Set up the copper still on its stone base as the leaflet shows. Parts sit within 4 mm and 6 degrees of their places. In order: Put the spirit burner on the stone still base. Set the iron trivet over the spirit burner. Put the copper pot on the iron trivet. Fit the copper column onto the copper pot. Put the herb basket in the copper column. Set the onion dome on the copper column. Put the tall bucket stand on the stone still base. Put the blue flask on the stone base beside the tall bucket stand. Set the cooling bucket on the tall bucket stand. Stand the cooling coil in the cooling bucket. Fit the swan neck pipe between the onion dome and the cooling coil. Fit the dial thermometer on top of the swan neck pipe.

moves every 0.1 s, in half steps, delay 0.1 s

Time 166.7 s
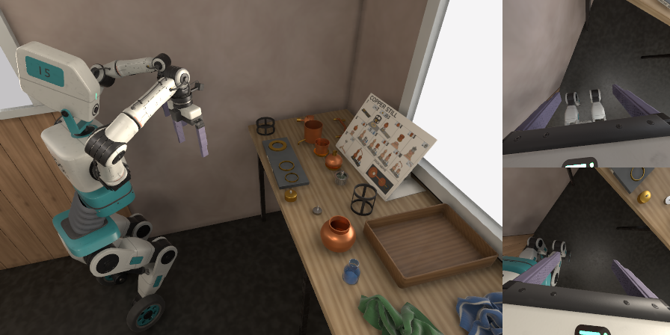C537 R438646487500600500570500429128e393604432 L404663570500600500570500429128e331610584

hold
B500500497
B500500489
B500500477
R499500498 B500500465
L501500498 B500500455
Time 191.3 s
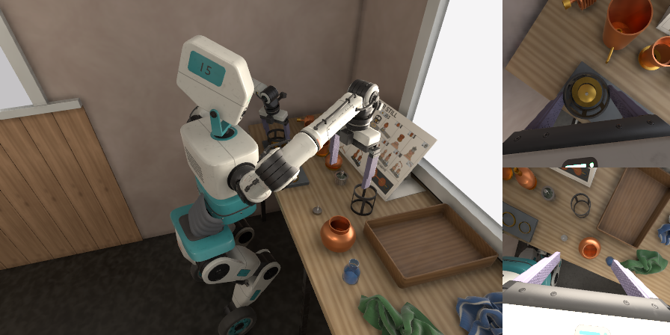C537 R566647438500600500548500412128e508604398 L523701579515597521581501441104e458626614

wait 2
L500500500
L500504500
L498508501
L499508502
L501506502
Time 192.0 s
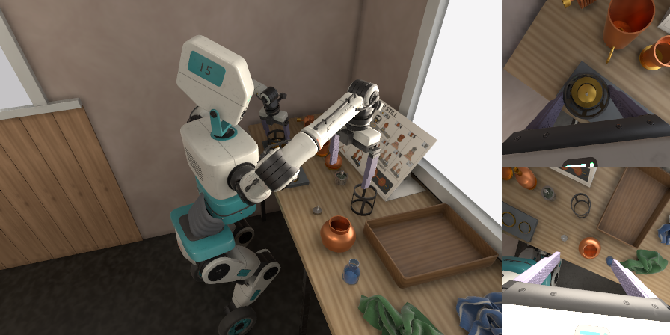C537 R566647438500600500548500412128e508604398 L523703579515597521581501441104e458626615

L500508500
L500508500
L500508500
hold
L499502498
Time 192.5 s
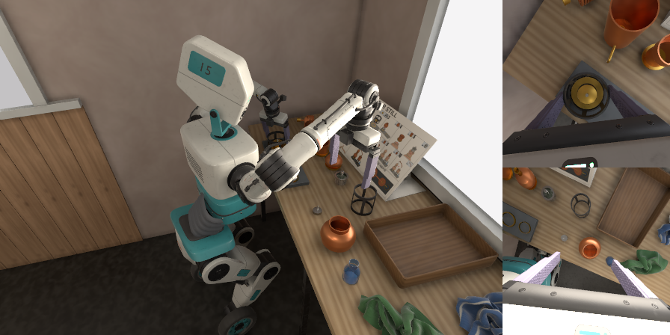C537 R566647438500600500548500412128e508604398 L523705579515597521581501441104e458627615

hold
hold
L500498500
hold
hold
hold
L500500500500500500515
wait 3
R499504498500498500473 L499496498
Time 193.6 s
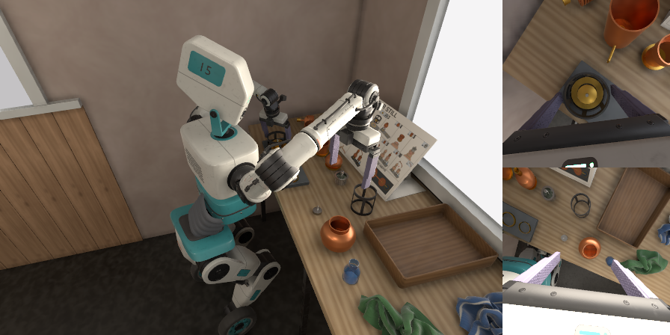C537 R566647438500600500548500412128e508604398 L523705579515597521581501441119e458627615

R500512492501494498500 L497484495
R502526485505488495500 L494464491
R504544476510476489500 L491440488
R504560470515464486500 L493424496502498501500
R503568466517456485500e495608419 L499420521507496502500
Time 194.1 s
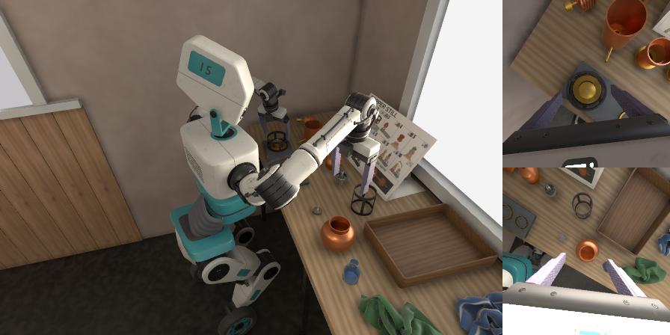C537 R567656433507599508563502423101e507617385 L521692578514597522581501442119e456623613

R501570467517454485500e482604432 L509422549509496502500
R497566472517456487500e472590449 L515422579511494503500
R492560477518456489500e469578463 L516420599513494503500
R491560480518456491500e464566472 L518424607510494499500
R488558487521456492500 L518428607505494497500
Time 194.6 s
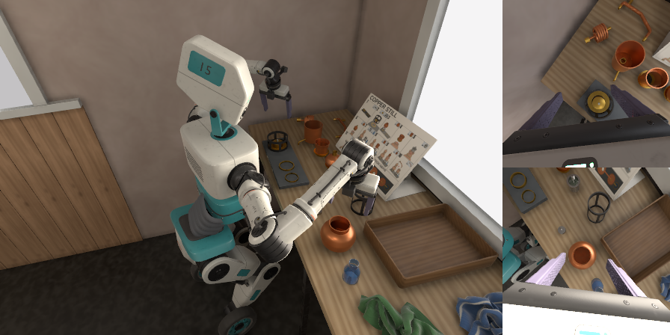C537 R566674426511595530590504457101e500641372 L525671599512595531584507446119e451619613

R485554491523456492500 L518430607500494494500e482498503
R486550495522460490500 L516436601497494490500e486496502
R490542503518470489500 L515448587496494491500
R495530505510482491500 L512460567496494491500
R497520505503490497500 L509474543496496493500
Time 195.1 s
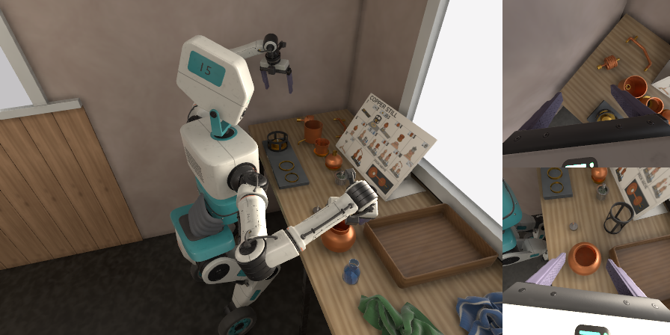C537 R563686426506587549599500487101e492651369 L528655624516595527587499451119e448619613

R499512502 L506484523
R501506502500500500500 L503494510
hold
hold
hold
hold
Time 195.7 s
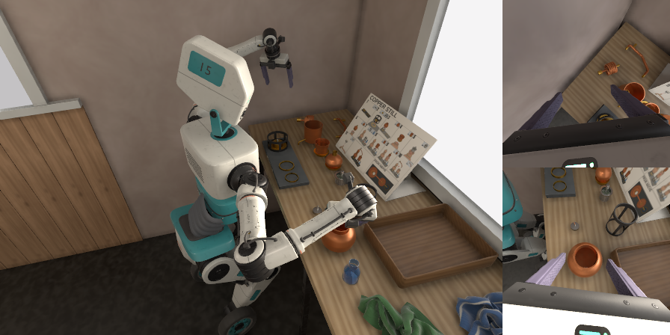C537 R563688427505587550599500489101e492651369 L529653627518595527587497451119e448619613

R500510506
R500520515
R502532522
R503538526
R501532520
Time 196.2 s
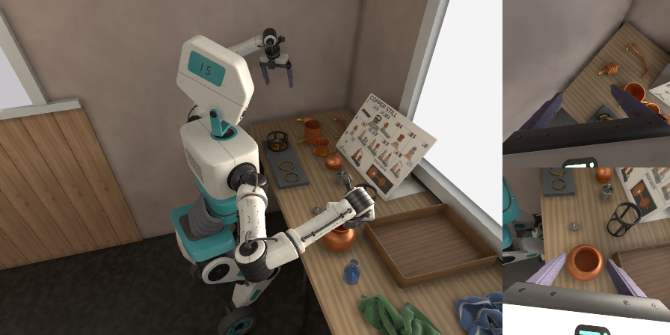C537 R563694431505587550599500489101e492651369 L529653627518595527587497451119e448619613

R501520512
R502510506
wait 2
R500500500500500500460
R500500500500500500460
R500502500500500500460
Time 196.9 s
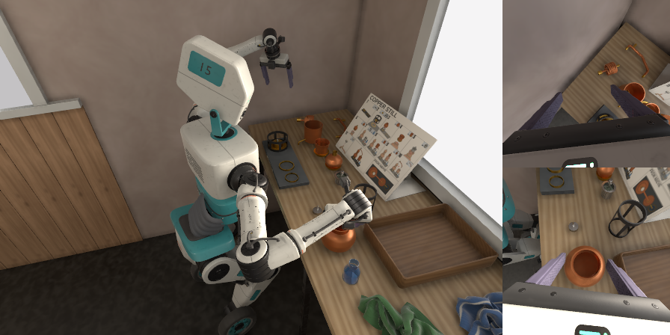C537 R564697433505587550599500489101e492651369 L529653627518595527587497451119e448619613

hold
hold
R500498500500500500460
R500498500500500500490
R500498500499500498490
R500498500500500500490
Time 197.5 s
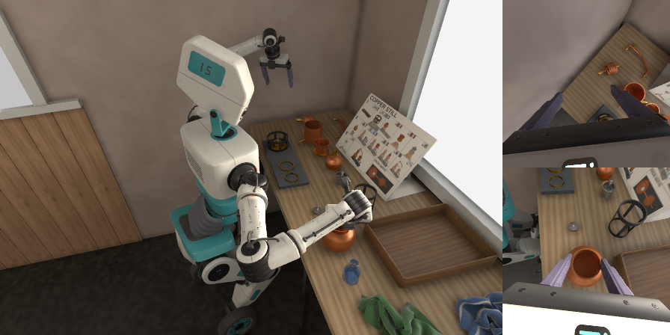C537 R564697433505587550599500489071e492651369 L529653627518595527587497451119e448619613

hold
hold
hold
hold
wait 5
R500484500
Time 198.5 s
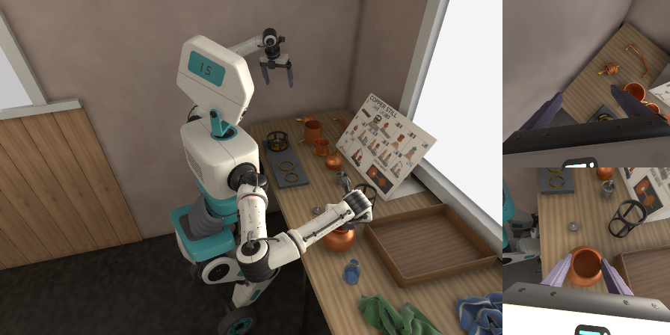C537 R564697433505587550599500489071e492651369 L529653627518595527587497451119e448619613

R498470501
R498460507
R496454518502498499500
R489452546503490503500
R481452577506484507500
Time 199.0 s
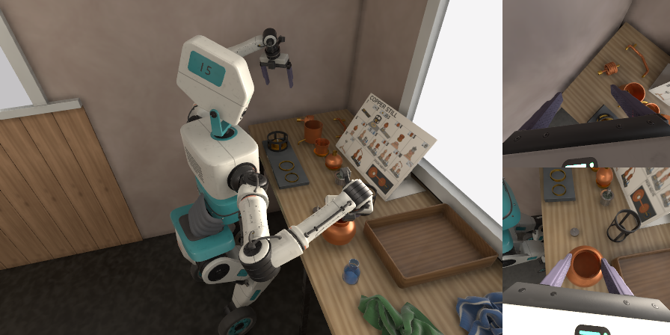C537 R562687437503586550600501492071e498651369 L529653627518595527587497451119e448619613

R474460604508480508500
R471466615508478508500
R469472618508478508500
R469476618508480508500
R469478618510484506500
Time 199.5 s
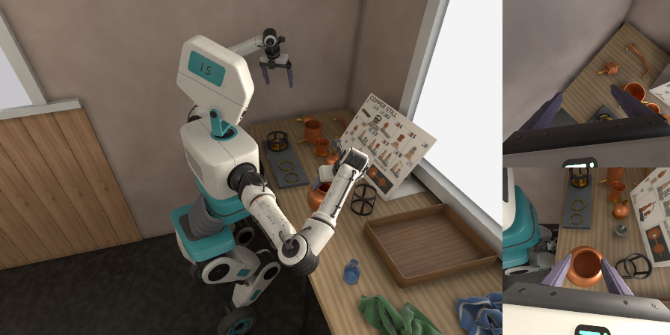C537 R554678468486583554599509512071e526658377 L529653627518595527587498451119e448619613

R469480616510484506500
R469480616507486504500e615536590
R469480616505486505500e603522601
R467480618507486502500e588510607
R467482618506488500500
